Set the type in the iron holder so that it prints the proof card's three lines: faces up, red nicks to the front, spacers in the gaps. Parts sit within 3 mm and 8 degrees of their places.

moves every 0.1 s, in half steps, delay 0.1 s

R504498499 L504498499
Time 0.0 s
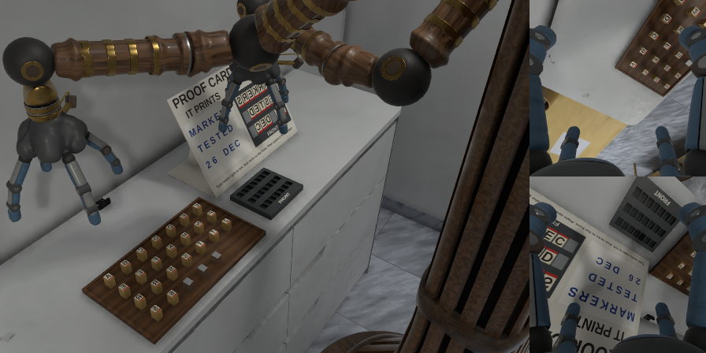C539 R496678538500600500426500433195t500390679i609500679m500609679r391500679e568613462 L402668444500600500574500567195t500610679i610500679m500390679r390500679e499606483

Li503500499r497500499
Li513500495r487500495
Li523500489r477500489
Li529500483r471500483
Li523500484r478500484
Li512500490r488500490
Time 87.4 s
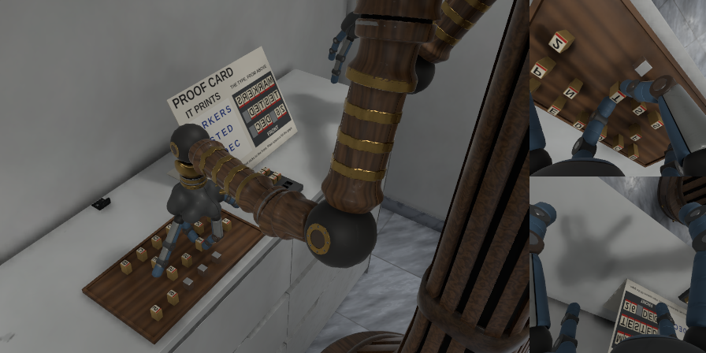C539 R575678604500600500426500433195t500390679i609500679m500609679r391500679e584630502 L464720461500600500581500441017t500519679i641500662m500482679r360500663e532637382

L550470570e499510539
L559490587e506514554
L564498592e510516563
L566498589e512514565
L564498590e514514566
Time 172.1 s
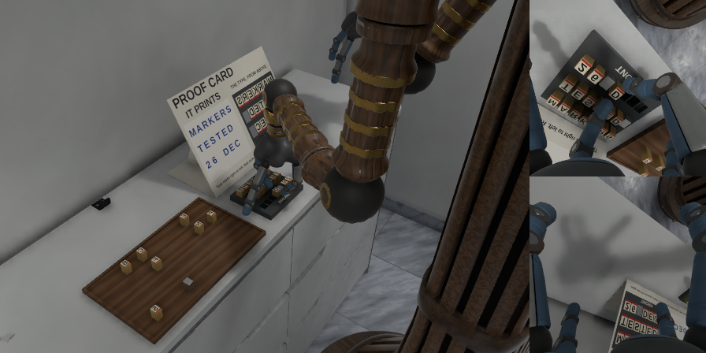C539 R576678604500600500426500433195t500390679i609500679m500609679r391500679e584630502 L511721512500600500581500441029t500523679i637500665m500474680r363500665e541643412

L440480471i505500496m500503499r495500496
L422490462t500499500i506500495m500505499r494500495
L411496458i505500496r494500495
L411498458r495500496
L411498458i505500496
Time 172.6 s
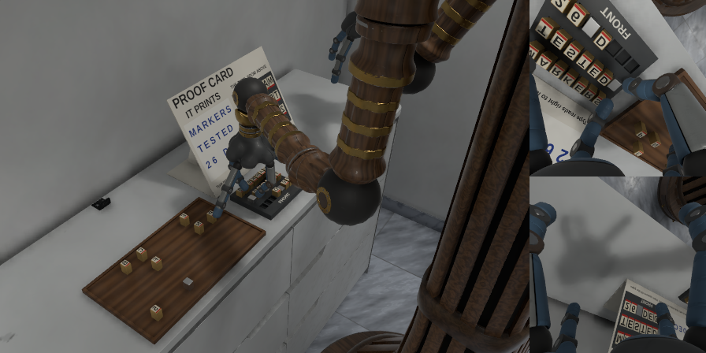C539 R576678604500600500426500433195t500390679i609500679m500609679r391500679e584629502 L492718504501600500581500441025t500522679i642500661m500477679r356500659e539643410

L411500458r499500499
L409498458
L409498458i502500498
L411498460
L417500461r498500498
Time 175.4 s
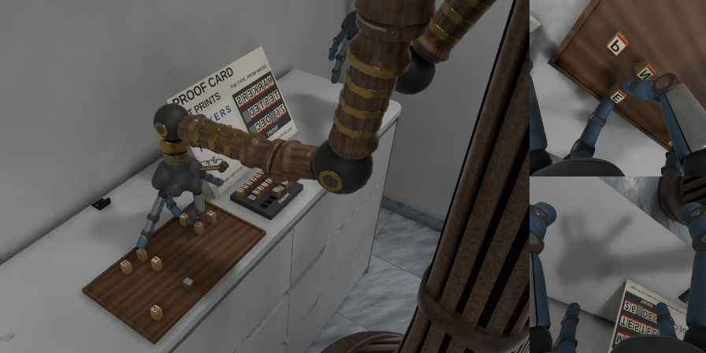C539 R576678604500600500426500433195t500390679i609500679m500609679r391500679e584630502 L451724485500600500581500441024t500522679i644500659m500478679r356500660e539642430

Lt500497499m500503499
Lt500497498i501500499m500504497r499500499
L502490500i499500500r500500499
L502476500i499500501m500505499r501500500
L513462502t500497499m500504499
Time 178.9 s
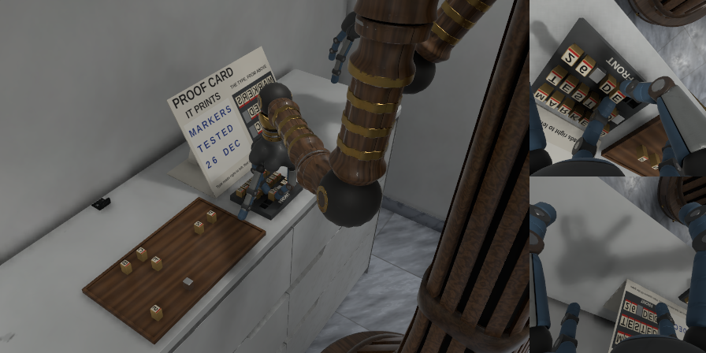C539 R576678604500600500426500433195t500390679i609500679m500609679r391500679e584629502 L509723509500600500581500441017t500518679i637500664m500482679r364500666e539643409

L502502500t500501500m500499500r499500500
Lt500501500m500498500r501500501
L502500498t500502499m500497500
Lt500502499m500496500
Lt500503500m500494501
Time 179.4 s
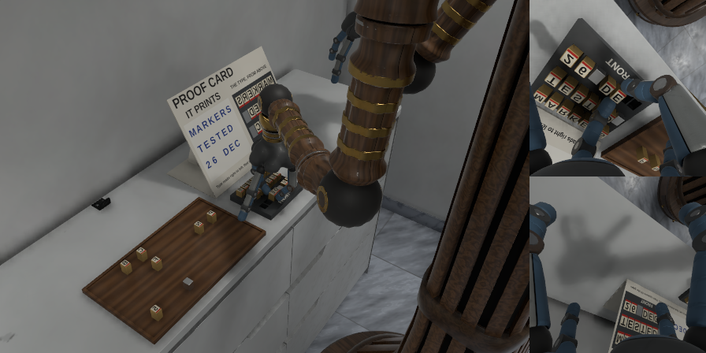C539 R576678604500600500426500433195t500390679i609500679m500609679r391500679e584629502 L509724508500600500581500441019t500520679i637500664m500481679r364500666e539643409

Lm500493501
L500496498m500493502
L500482498m500492503
L493470493m500493503
L467472476i502500499m500498501r498500499
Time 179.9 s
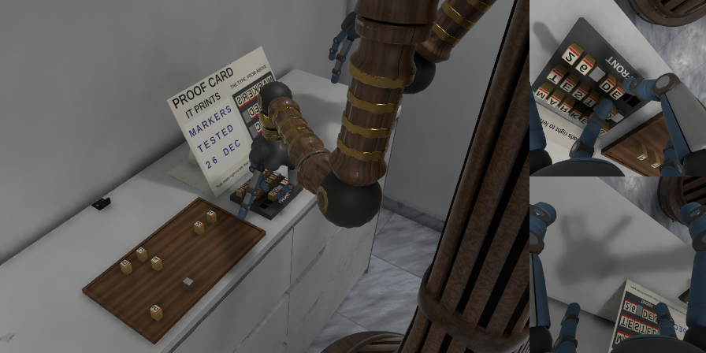C539 R576678604500600500426500433195t500390679i609500679m500609679r391500679e584629502 L508721508500600500581500441028t500523680i637500664m500475680r364500666e539643409

L439480456t500500499i505500496m500503499r494500495
L423490445i506500495m500504499r493500494
L414496441i505500495r495500495e488498480
L411498437i504500497r495500496
L413500439i503500498r495500496
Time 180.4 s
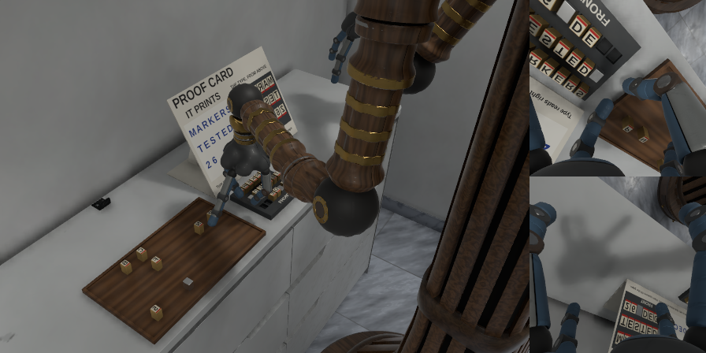C539 R576678604500600500426500433195t500390679i609500679m500609679r391500679e584630502 L489718496500600500581500441026t500523679i644500659m500477679r361500663e537642403

L411500439
L414498441r495500496
L414498441
L413498439e498502523
L413498439r498500498
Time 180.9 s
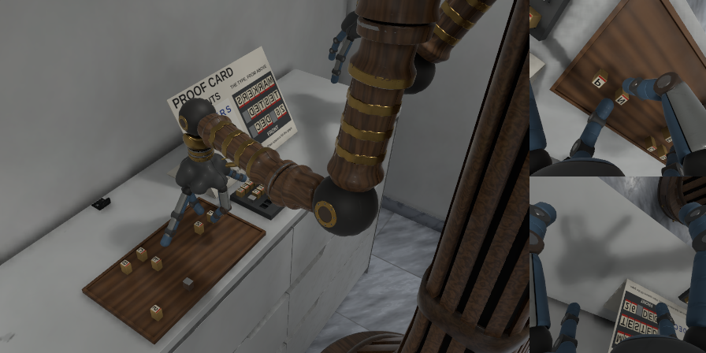C539 R576678604500600500426500433195t500390679i609500679m500609679r391500679e584630502 L464718479501600500581499441026t500523679i646500658m500477679r356500659e537642403

L414498441
L419498446
L428498450
L434500453
L435500455e486482621
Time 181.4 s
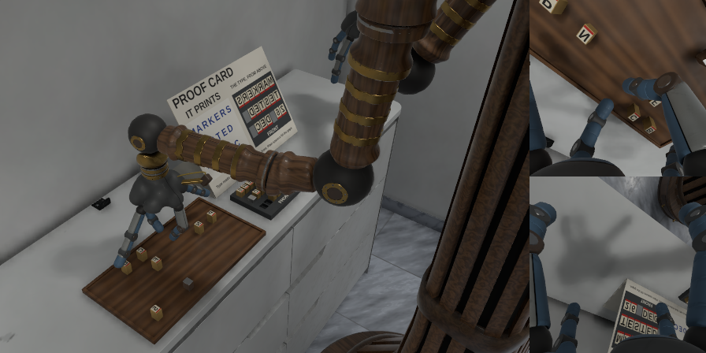C539 R575678604500600500426500433195t500390679i609500679m500609679r391500679e584630502 L441718463502600501581499441026t500523679i646500658m500477679r356500659e538642423

L440500460e474476611
L456506472e471478573
L472508481
L488504490
hold
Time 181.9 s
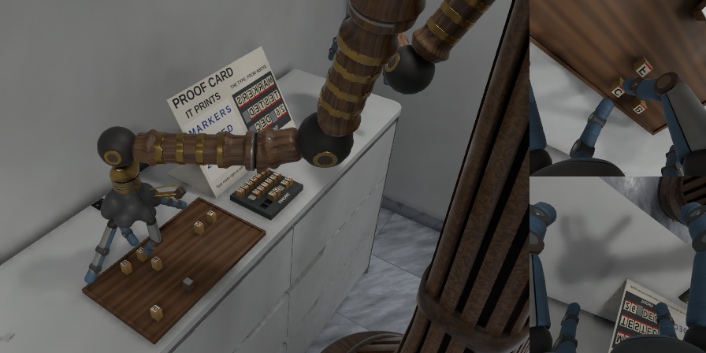C539 R575678604500600500426500433195t500390679i609500679m500609679r391500679e584630502 L429720455501600501581500441026t500523679i646500658m500477679r356500659e532638445

hold
hold
hold
L504510499
L504520497
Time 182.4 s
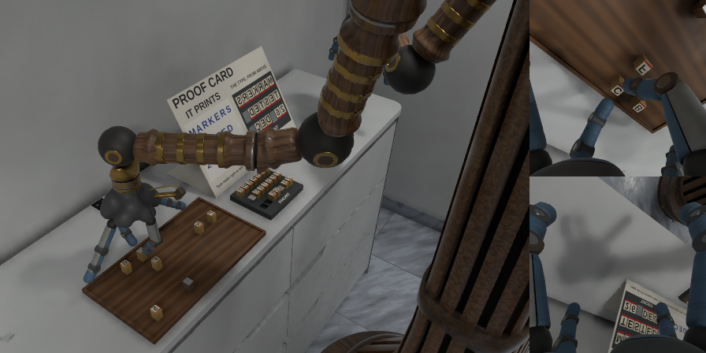C539 R576678604500600500426500433195t500390679i609500679m500609679r391500679e584630502 L429720455500600500581500441026t500523679i646500658m500477679r356500659e532638445

L504520497
L504512499
L504504499
L502500500
Lt500498500m500504499r498500498
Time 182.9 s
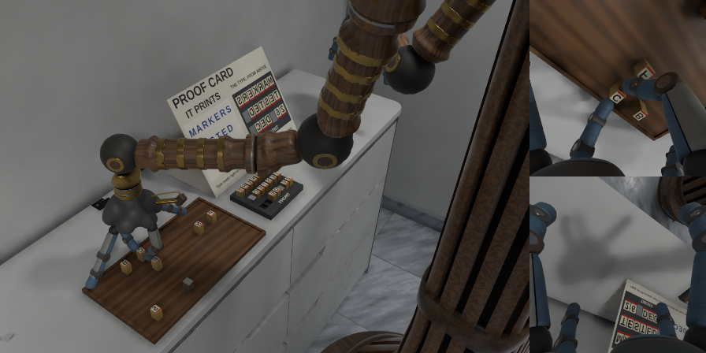C539 R575678604500600500426500433195t500390679i609500679m500609679r391500679e584630502 L429724455500600500581500441026t500523679i646500658m500477679r356500659e532638444

Lt500496500m500506499
Lt500496500m500505500
Lt500496500m500504500
Lt500499499i499500500m500502498r498500498
Li497500502r500500499
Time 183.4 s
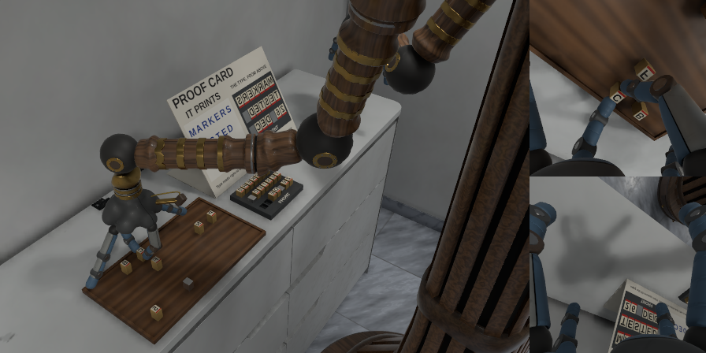C539 R576678604500600500426500433195t500390679i609500679m500609679r391500679e584630502 L429724455500600500581500441017t500519679i646500658m500482679r357500660e532638444

L504496499t500497499i497500503m500504498r501500501
L504480499
L506464501i502500499r499500499
L525454514
L546452526
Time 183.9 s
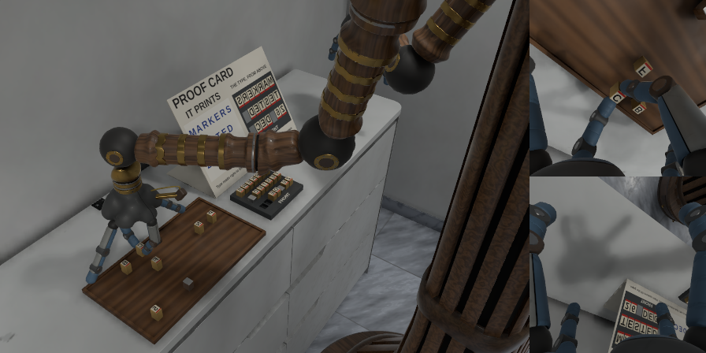C539 R575678604500600500426500433195t500390679i609500679m500609679r391500679e584630502 L430719456500600500581500441017t500518679i640500663m500482679r359500662e533638444

L557470534i498500501r502500501e532516441
L562490535i497500502r503500502e516518410
L562498535i496500503r504500503e498512391
L569500540e490504390
L582504546e488500403
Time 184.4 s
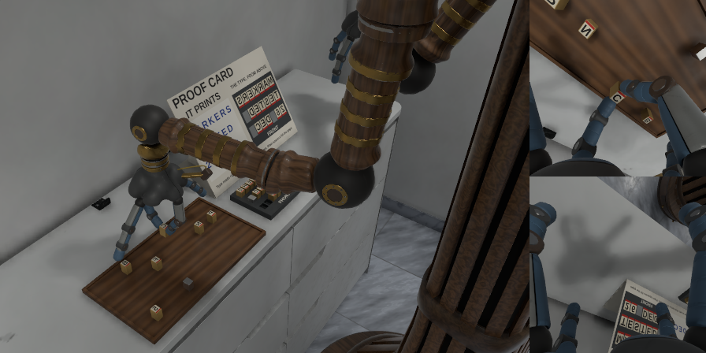C539 R576678604500600500426500433195t500390679i609500679m500609679r391500679e584630502 L444713465499600499581500441017t500518679i637500664m500482679r362500664e538643421

L597500561e486498413
L598500557e494496446
L596498555e499496472
L594498558
L592500558
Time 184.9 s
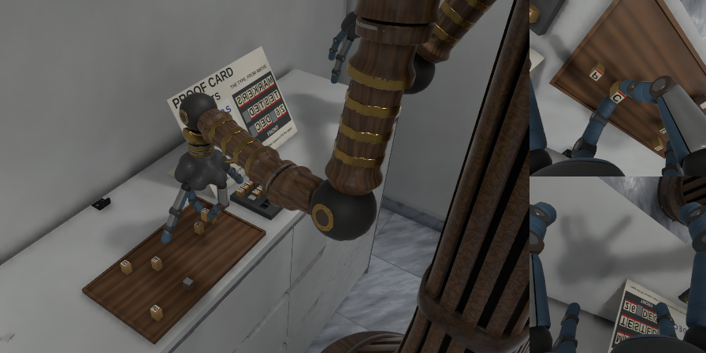C539 R576678604500600500426500433195t500390679i609500679m500609679r391500679e584630502 L469714480499600499581501441017t500518679i636500665m500482679r364500665e535642400

L592500558
L592500556
L592500556
L588500555
L581500550e502502524
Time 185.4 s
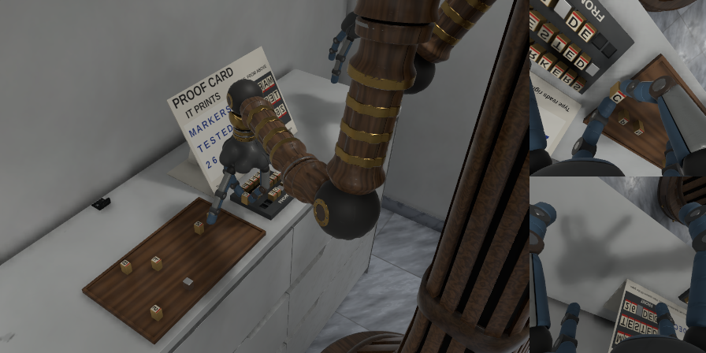C539 R576678604500600500426500433195t500390679i609500679m500609679r391500679e584630502 L493714497499600500581500441017t500518679i636500665m500482679r364500665e537642401

L564506539
L541514525
L520512510
L509504502
hold
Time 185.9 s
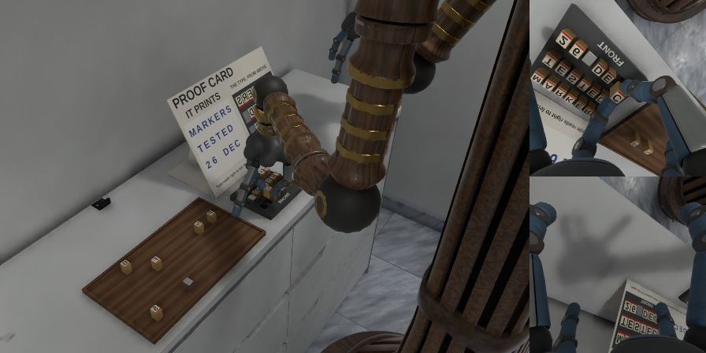C539 R576678604500600500426500433195t500390679i609500679m500609679r391500679e584629502 L506716505500600500581500441017t500518679i636500665m500482679r364500665e538642405

hold
hold
hold
L502508498
L502520498
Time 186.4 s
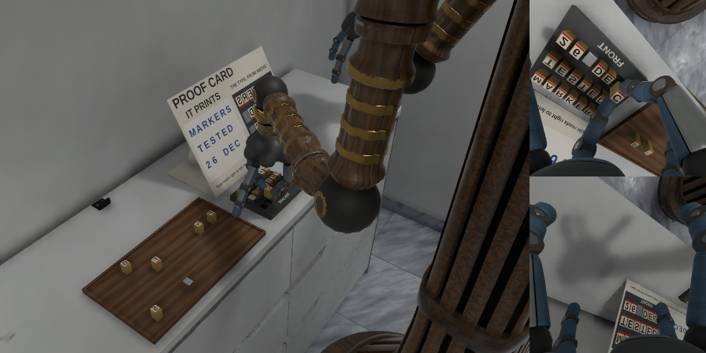C539 R576678604500600500426500433195t500390679i609500679m500609679r391500679e584629502 L506717505500600500581500441017t500518679i636500665m500482679r364500665e538642405

L502522500
L502518500
L502514500
L502510500
L502506498
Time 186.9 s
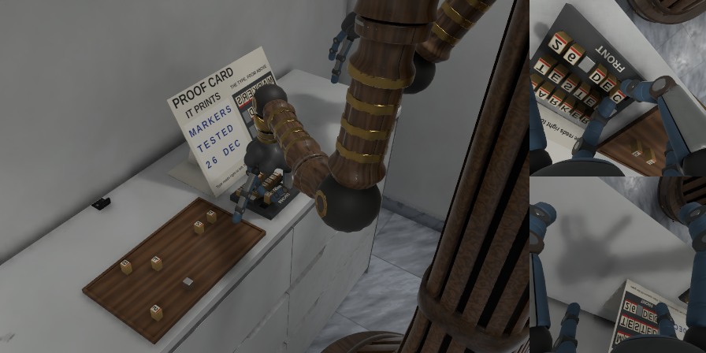C539 R576678604500600500426500433195t500390679i609500679m500609679r391500679e584629502 L506722505500600500581500441017t500518679i636500665m500482679r364500665e538642406

Lt500497498m501503499
hold
hold
L502502500
L502506500t500499500m500503499
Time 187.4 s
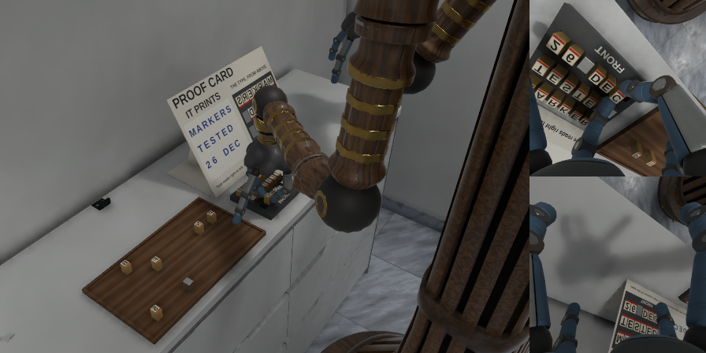C539 R576678604500600500426500433195t500390679i609500679m500609679r391500679e584629502 L506723505500600500581500441017t500518678i636500665m500481679r364500665e538642406

Lm500501500
L502500498t500500499m500499500
Lt500501499m500497500
Lt500502499m500497500
Lt500502500m500496501
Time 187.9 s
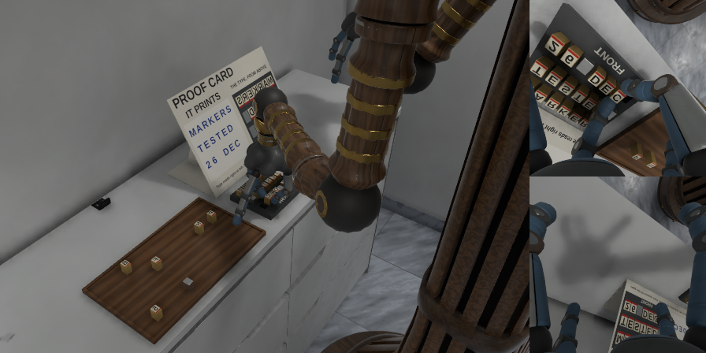C539 R576678604500600500426500433195t500390679i609500679m500609679r391500679e584629502 L506724505500600500581500441018t500520679i636500665m500482679r364500665e538642406

Lt500502500m500495501
Lm500494501
L502496498
L500482498t500499500m500494502
L494470491t500499500m500494502
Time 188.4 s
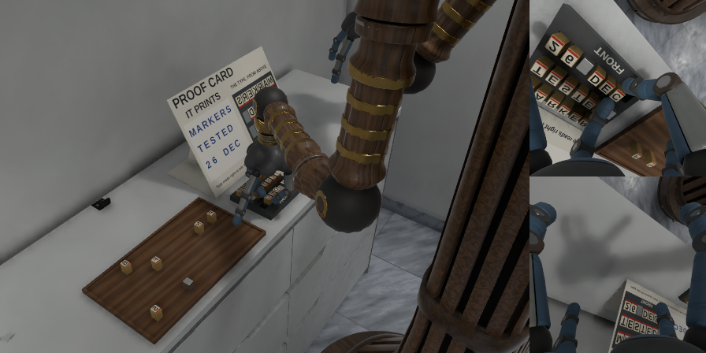C539 R576678604500600500426500433195t500390679i609500679m500609679r391500679e584629502 L506723504500600500581500441024t500522678i636500665m500478678r364500665e538642406

L479472463i503500498m500499501r497500498
L461482432t500501500i506500495m500502500r494500495
L447490414i507500494r493500494e477488431
L442496407502500498500i506500495m500502499r494500495
L440500407504500497500
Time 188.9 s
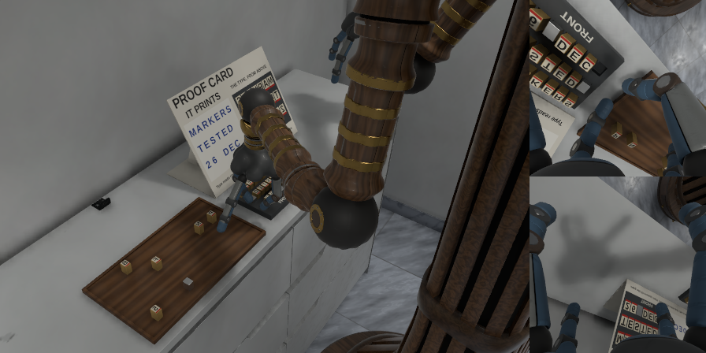C539 R576678604500600500426500433195t500390679i609500679m500609679r391500679e584630502 L496717490500600500581500441025t500522678i642500660m500477679r357500660e535641394

L440500407i502500498r498500498
L442500409502500498500i501500499e490480437
L444500409504500497500e491478439
L444498407e496478444
L442498407502500500500e497478450
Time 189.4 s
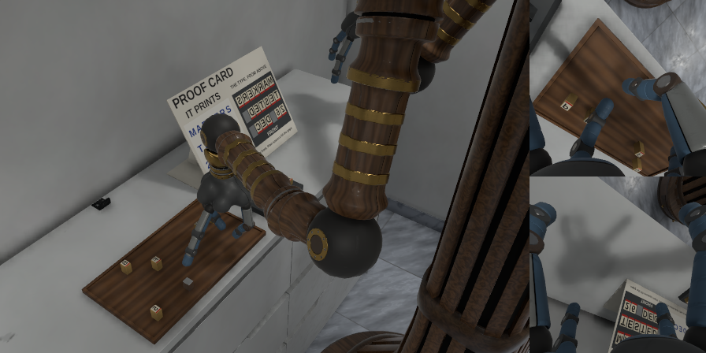C539 R576678604500600500426500433195t500390679i609500679m500609679r391500679e584630503 L479718464502600503581500441025t500522678i646500658m500478679r355500658e532635375

L442498409502500500500e496480456
L442500409502498498500e497480460
L447500414502500498500e495482464
L451502422502500500500e494484471
L465506442
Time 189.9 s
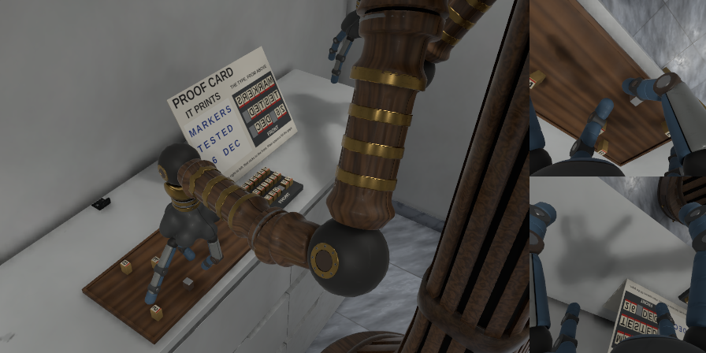C539 R575678604500600500426500433195t500390679i609500679m500609679r391500679e584629503 L463718440504600506581500441025t500522678i646500657m500478679r355500658e531629362

L481510463
L493506485
hold
L502498500500500500500
hold
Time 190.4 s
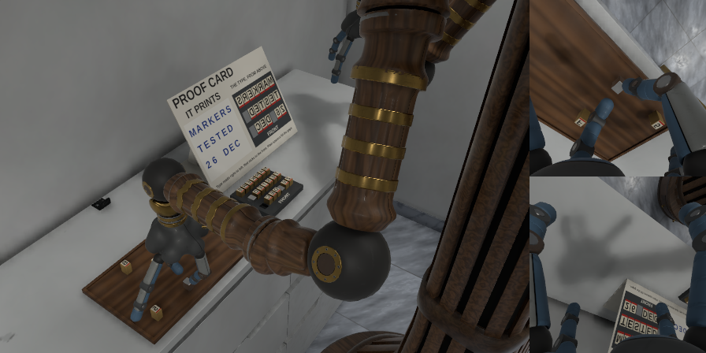C539 R575678604500600500426500433195t500390679i609500679m500609679r391500679e584630503 L459720433504600506581500441025t500522678i646500657m500478679r355500658e531627359

hold
L504516499
L506530499
L506526501
L504514501
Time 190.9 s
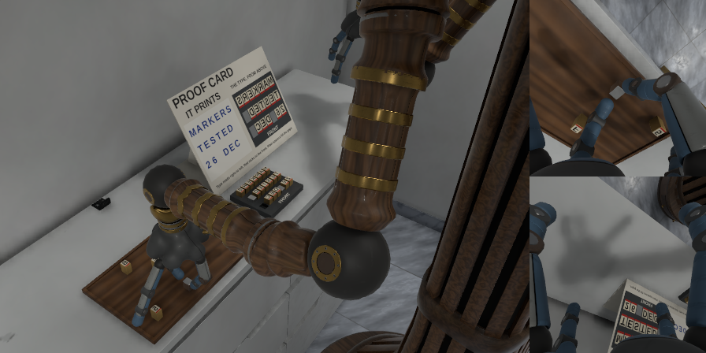C539 R575678604500600500426500433195t500390679i609500679m500609679r391500679e584630503 L459724433505600506581500441025t500522678i646500657m500478679r355500658e531628360

L504506499
hold
hold
Lt500498500m500503500
Lt500496500m500505500
Lm500505500
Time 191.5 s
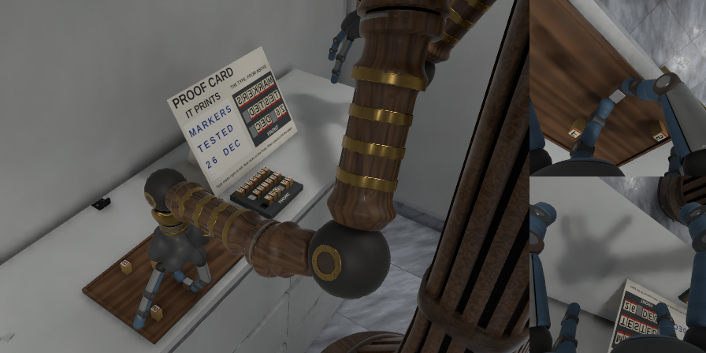C539 R575678604500600500426500433195t500390679i609500679m500609679r391500679e584630503 L459726433505600506581500441023t500521678i646500657m500479679r355500658e531628361

Lt500496501m500505500
Lt500499499i498500501m500503498r501500501
Li495500504r504500503
L502496500t500499498i495500504r505500504
L502482502t500497499m500503499r504500504
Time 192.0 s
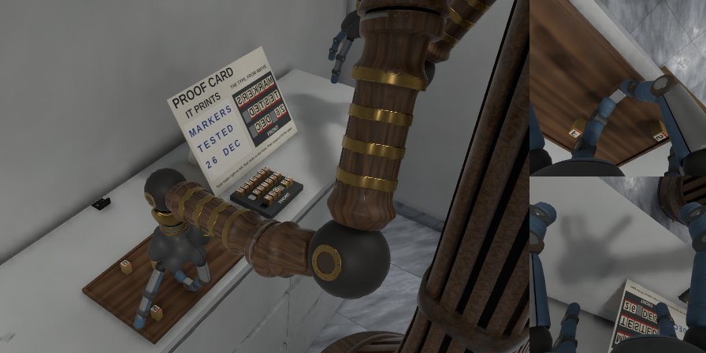C539 R575678604500600500426500433195t500390679i609500679m500609679r391500679e584630503 L459726433505600506581500441017t500519678i643500660m500482678r357500659e531628361

L507464505i497500503r503500503
L518454521i497500503r504500504e499496494
L531452545e497502505
L545468569i497500502r502500501e500512522
L557488585r498500498e503520538
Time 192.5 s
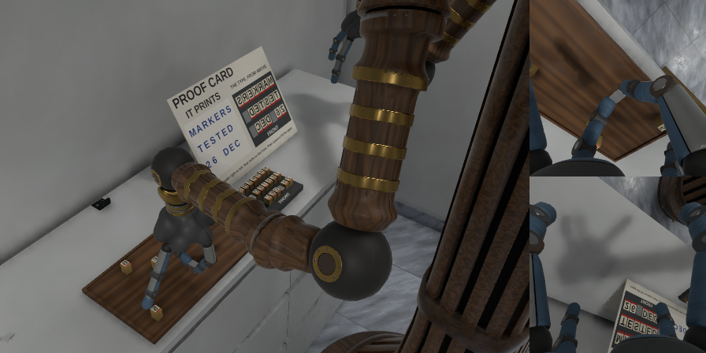C539 R575678604500600500426500433195t500390679i609500679m500609679r391500679e584629503 L464716440504600506581500441017t500518679i638500664m500482679r361500664e531628360

L560498593e503524546
L560500591e501524549
L561500588e501524551
L561498588e502522555
L559498589e503522558
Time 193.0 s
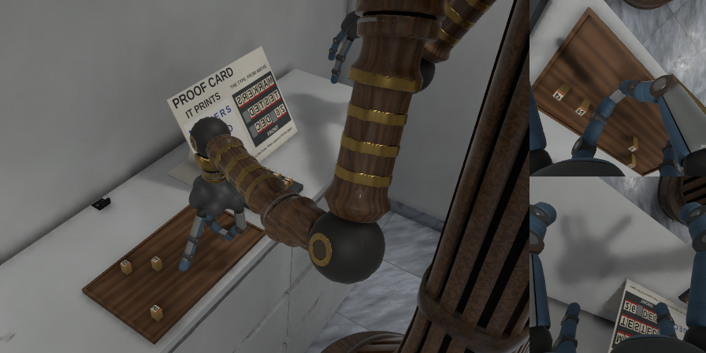C539 R575678604500600500426500433195t500390679i609500679m500609679r391500679e584630503 L480716465504600506581500441017t500518679i637500665m500482679r364500666e532633371

L559498589e506522562
L562498590e508522566
L559498589e511520567
L557500585e511518567
L551502576
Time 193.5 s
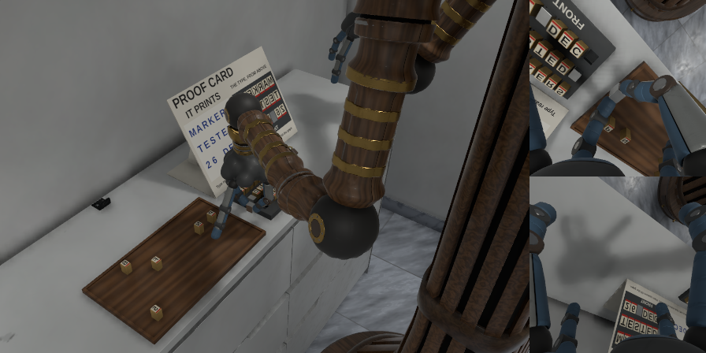C539 R576678604500600500426500433195t500390679i609500679m500609679r391500679e584629502 L495715489505600506581500441017t500518679i637500665m500482679r364500666e534639388

L539508554
L524512532
L513508514
hold
hold
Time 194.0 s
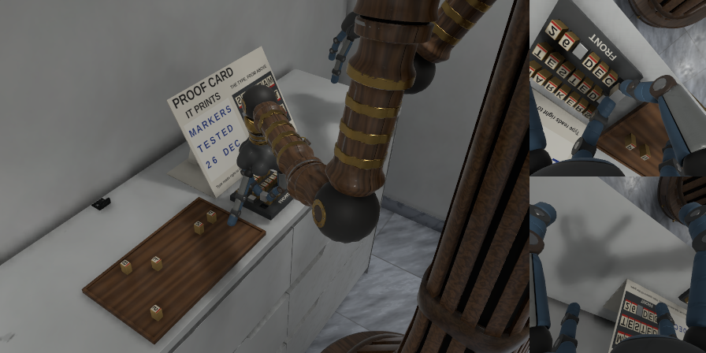C539 R576678604500600500426500433195t500390679i609500679m500609679r391500679e584630502 L503718500505600506581500441017t500518679i637500665m500482679r364500666e536641399

hold
hold
hold
L500510500
L500520498
L502520498
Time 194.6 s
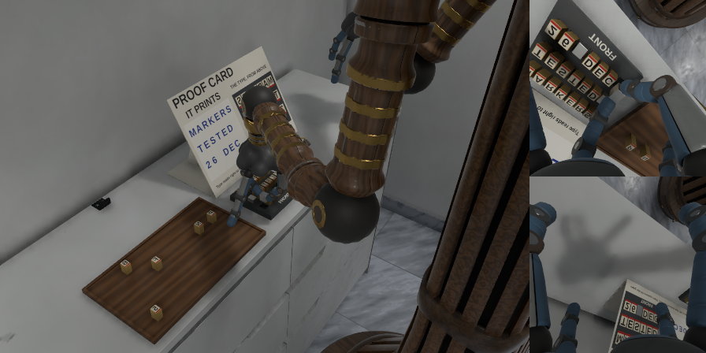C539 R576678604500600500426500433195t500390679i609500679m500609679r391500679e584630502 L502719500505600506581500441017t500518679i637500665m500482679r364500666e536641399

L502518498
L502514500
L502512500
hold
hold
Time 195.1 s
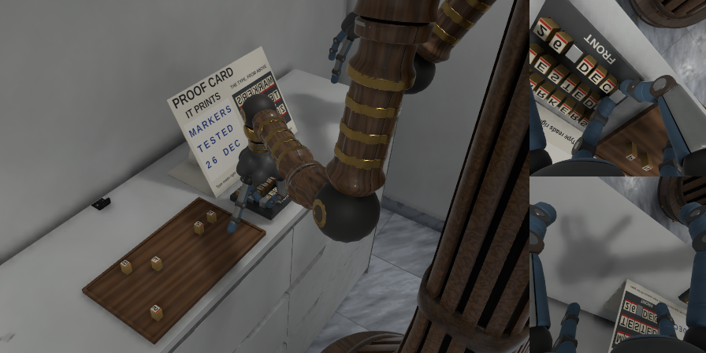C539 R576678604500600500426500433195t500390679i609500679m500609679r391500679e584630502 L502724500505600506581500441017t500518679i637500665m500482679r364500666e537642399

hold
L502502498
L502506498t500498499m500502499r497500497
L502504498t500499500m500501500r499500499
L502500498t500501500m500499500r499500500
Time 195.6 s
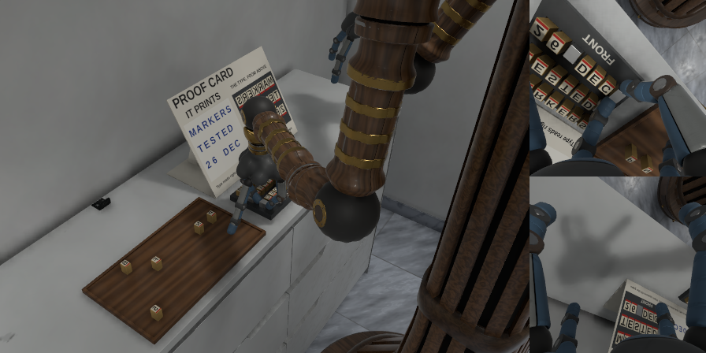C539 R576678604500600500426500433195t500390679i609500679m500609679r391500679e584630502 L502725500505600506581500441017t500518679i637500665m500482679r364500666e537642399

Lt500501500m500498500
Lt500502500m500497500
Lt500503500m500496500r499500500
Lt500503500r499500500
Lt500503500m500495501
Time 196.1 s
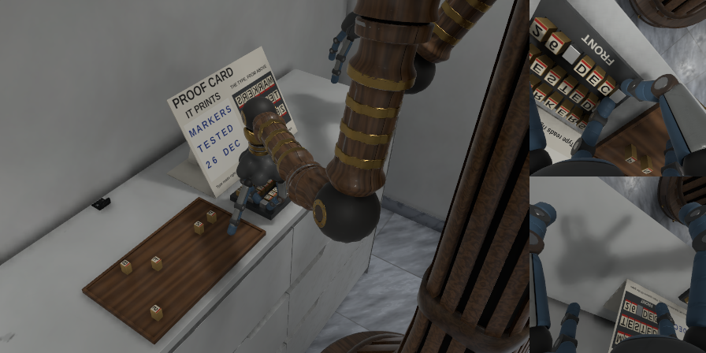C539 R576678604500600500426500433195t500390679i609500679m500609679r391500679e584630502 L502725500505600506581500441019t500520679i637500665m500481678r363500665e536642399

L502498498m500495502
L502486500m500495502
L502468500t500502500i502500499m499491502r498500499
L502446500t500508500i505500496m500489501r494500496
L506430497t500513500i506500495m500487500r493500494
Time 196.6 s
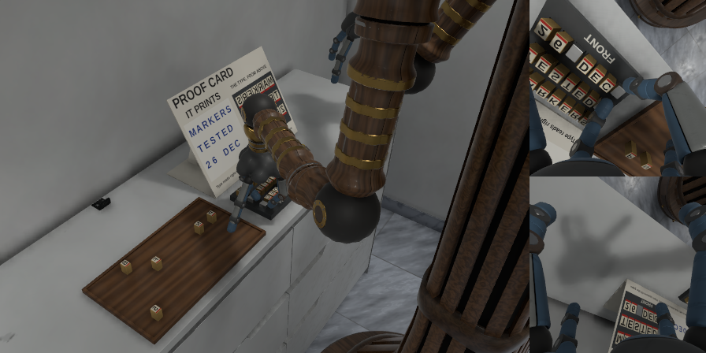C539 R576678604500600500426500433195t500390679i609500679m500609679r391500679e584630502 L503722500505600506581500441028t500524679i637500664m500476679r363500665e536641399

L521420492t500514500i506500495m500488499e492498489
L537416489i505500496r495500496
L548420487t500504500
L556424485
L558432483
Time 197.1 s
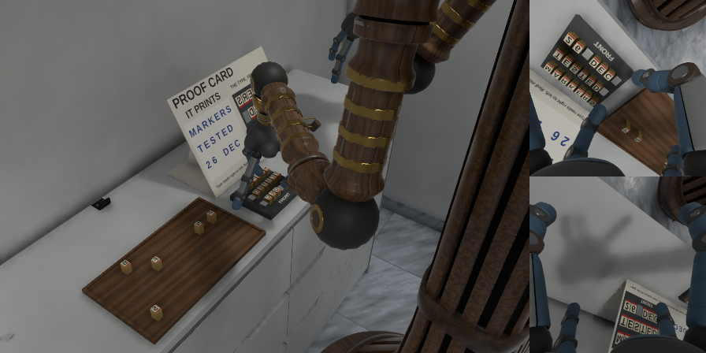C539 R576678604500600500426500433195t500390679i609500679m500609679r391500679e584630502 L509700498504600507581501441059t500540679i646500658m500461678r355500658e535641394

L554442484r499500499
L543458488r498500498
L529472493
L515484495
hold
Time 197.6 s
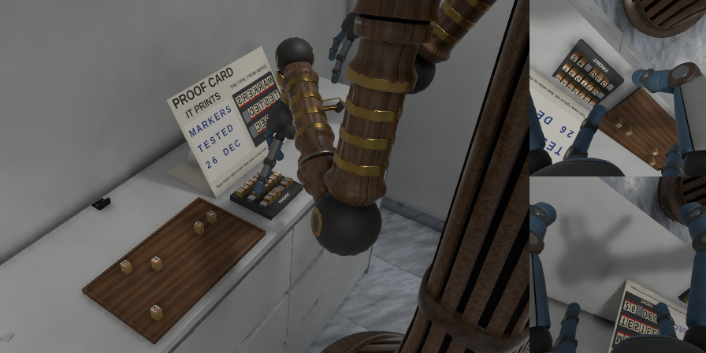C539 R576678604500600500426500433195t500390679i609500679m500609679r391500679e584630503 L521686495504600507581501441060t500540679i646500658m500460678r356500659e535640390

hold
L502500500
hold
hold
hold
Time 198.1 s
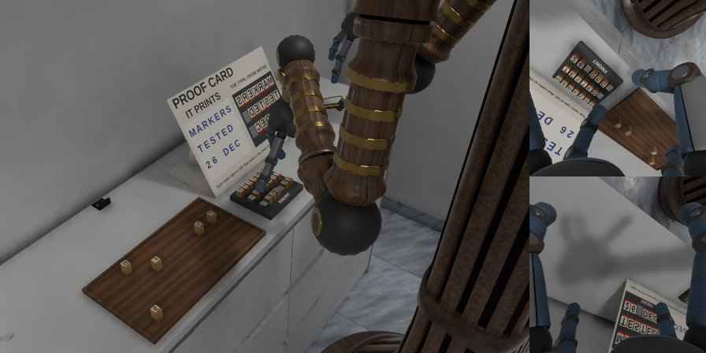C539 R576678604500600500426500433195t500390679i609500679m500609679r391500679e584630502 L522686495505600506581500441060t500540679i646500658m500460678r356500659e535640391

hold
hold
hold
hold
hold
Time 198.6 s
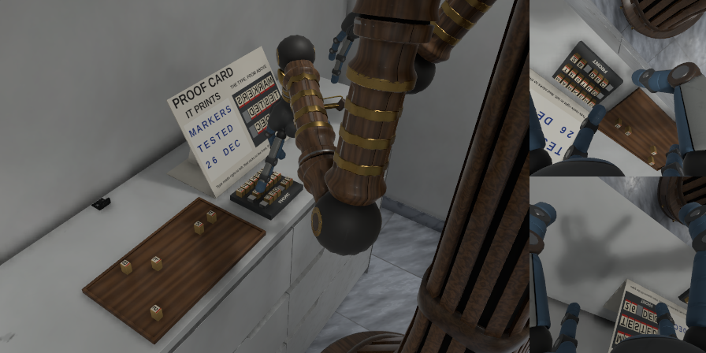C539 R576678604500600500426500433195t500390679i609500679m500609679r391500679e584630502 L522686495505600506581500441060t500540679i646500658m500460678r356500659e535640391

done
